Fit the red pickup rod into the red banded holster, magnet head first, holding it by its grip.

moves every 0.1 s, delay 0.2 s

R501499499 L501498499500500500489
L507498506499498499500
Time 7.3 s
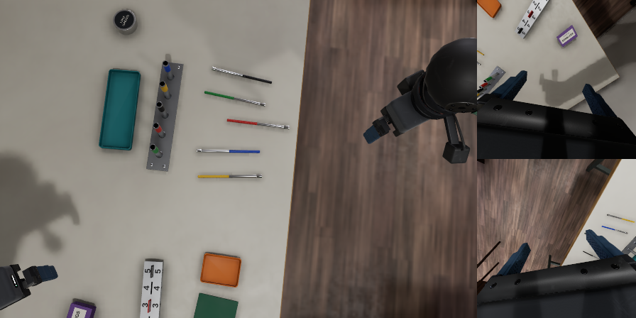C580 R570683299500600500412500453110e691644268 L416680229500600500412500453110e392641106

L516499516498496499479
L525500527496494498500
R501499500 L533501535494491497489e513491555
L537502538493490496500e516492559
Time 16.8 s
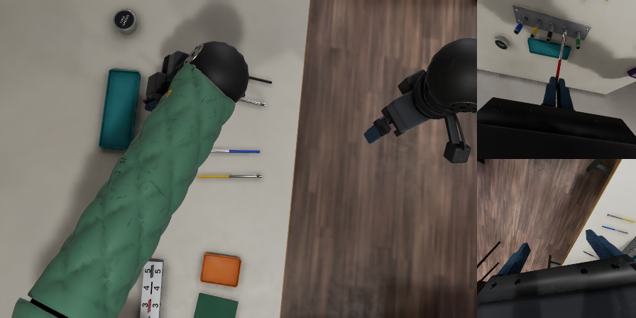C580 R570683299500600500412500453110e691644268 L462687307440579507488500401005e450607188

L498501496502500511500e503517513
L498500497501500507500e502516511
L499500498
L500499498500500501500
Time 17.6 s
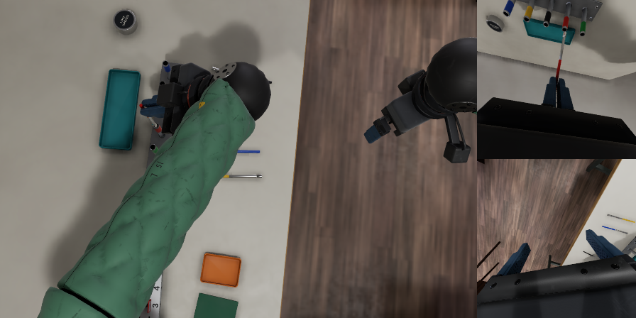C580 R570683299500600500412500453110e691644268 L461688305426567509488500401005e452608190

L500499499
L500500500
L499501500
L499502499
L499502499
L500503499
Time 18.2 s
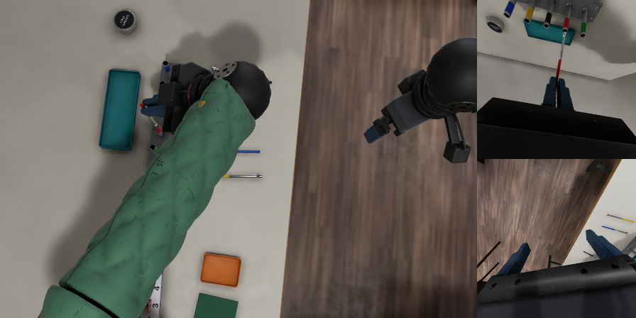C580 R570683299500600500412500453110e691644268 L461689306426567509488500401005e452609190

L500503498
L500503498
L499503498
hold
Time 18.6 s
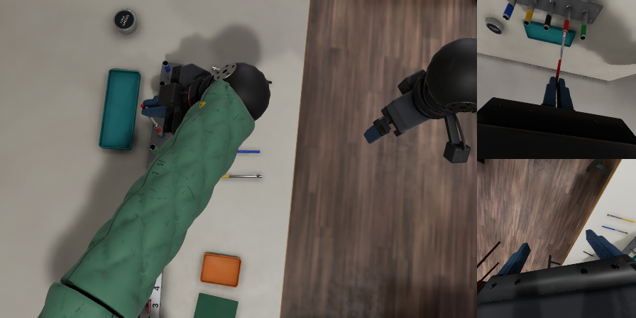C580 R570683299500600500412500453110e691644268 L461691306426567509488500401005e452610191

hold
L500499499
hold
hold
hold
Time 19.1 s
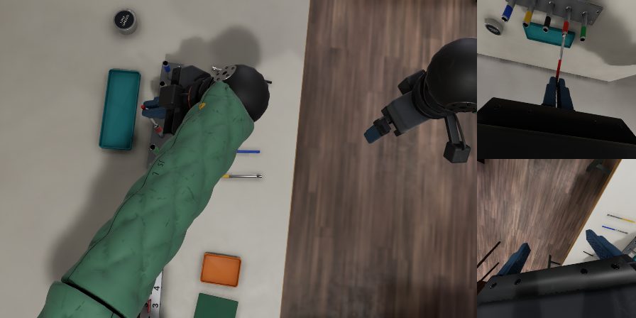C580 R570683299500600500412500453110e691644268 L461692306426567509488500401005e452611191

L500510498
L500522498e504518513
L499530499e505521515
L500530499e504523515
L500525498e503522513
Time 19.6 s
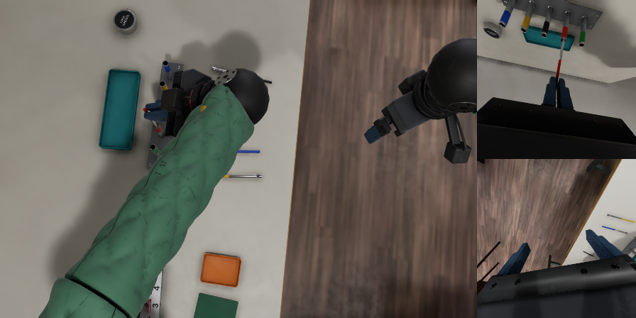C580 R570683299500600500412500453110e691644268 L461698306426567509488500401005e452614193

L499518498
L499507498
L500502498
hold
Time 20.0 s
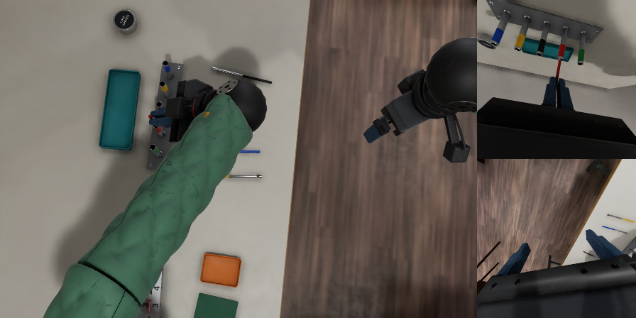C580 R570683299500600500412500453110e691644268 L461709306426567509488500401005e451619195

hold
hold
L499500499e501513507
L499502499e498518507
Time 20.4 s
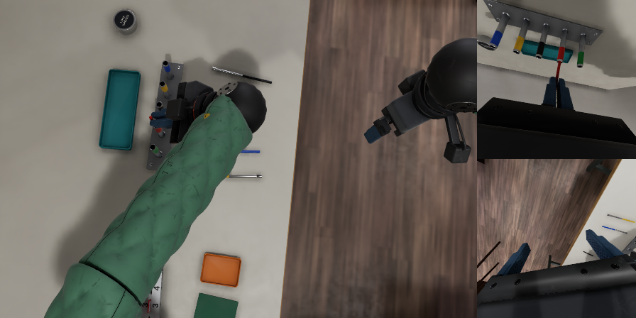C580 R570683299500600500412500453110e691644268 L461709306426567509488500401005e451619196

L499503498e497520506
L500498498500500500523e505507506
hold
hold
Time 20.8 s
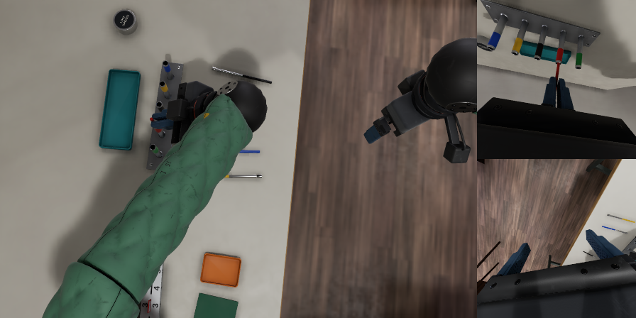C580 R570683299500600500412500453110e691644268 L461710306426567508489499401013e450622196

hold
hold
hold
L505492498
L511485497
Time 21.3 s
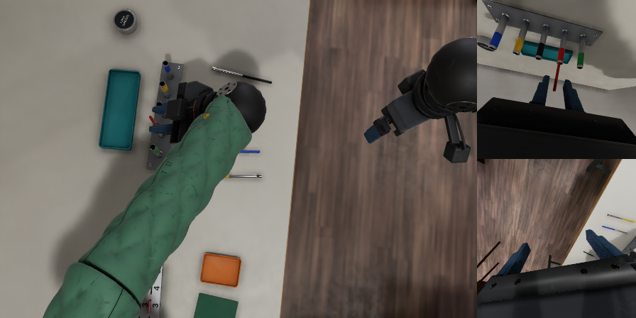C580 R570683299500600500412500453110e691644268 L461710306426567509488500401029e450621196

L517477496
L521472496e513492505
L523470496e515491506
L522471496e514493506
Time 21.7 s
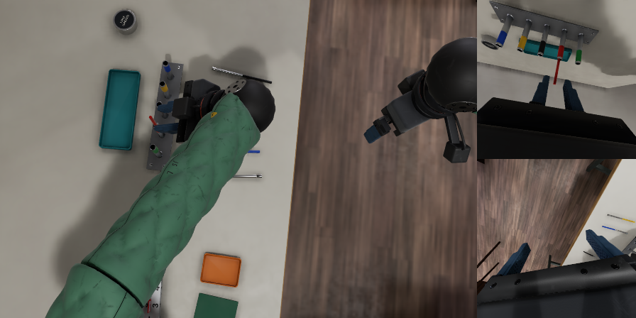C580 R570683299500600500412500453110e691644268 L467703305426567509488500401029e453616195

L518477496e512495505
L512483497
L506490498
hold
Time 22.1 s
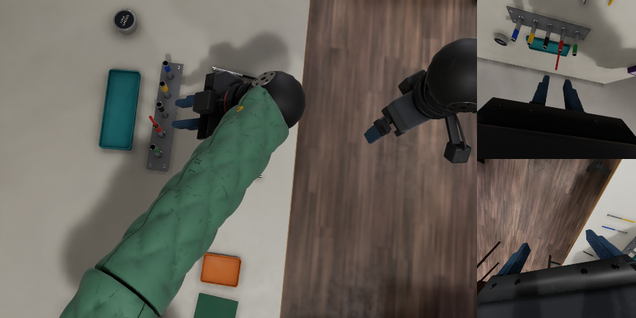C580 R570683299500600500412500453110e691644268 L475692304426567509488500401029e457610195

hold
hold
hold
L500498498
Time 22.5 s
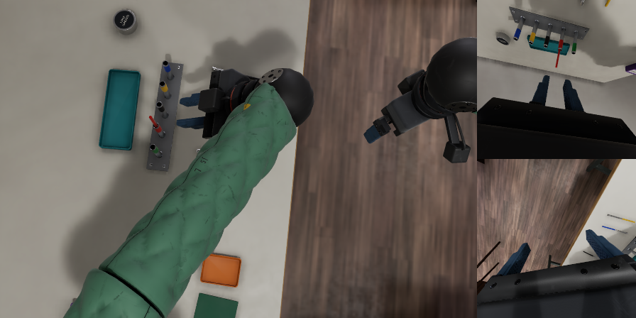C580 R570683299500600500412500453110e691644268 L476691304426567509488500401029e457610195

hold
hold
hold
hold
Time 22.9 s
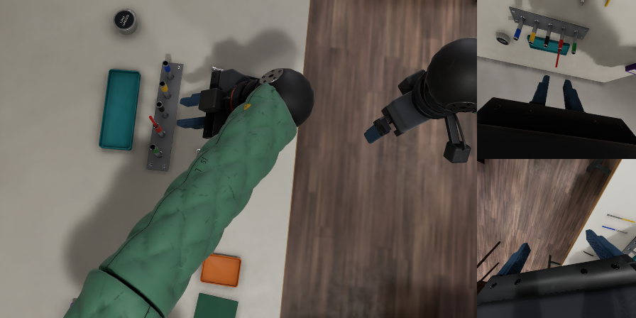C580 R570683299500600500412500453110e691644268 L477691304426567509488500401029e457610195

hold
hold
hold
hold
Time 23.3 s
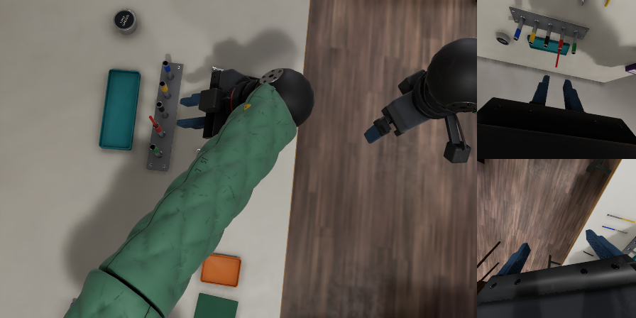C580 R570683299500600500412500453110e691644268 L477691304426567509488500401029e457610195

done
